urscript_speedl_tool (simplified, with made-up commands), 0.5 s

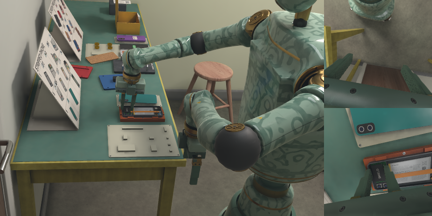R -66 826 1389, -8 100 -1, 99 8 15, 28. L 150 740 926, 0 100 -1, 10 -1 -99, 110. Base. Camera 859, 5 51 86, 100 -9 0

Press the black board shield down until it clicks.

right: speedl(in_tool([0.000, -0.002, -0.007, -0.15, -0.01, 0.01]), a=5)
right: rq_move(190)
left: speedl(in_tool([0.000, 0.000, 0.000, 0.00, 0.00, 0.00]), a=5)
left: rq_move(0)
set_base([0.000, 0.000, 0.000])
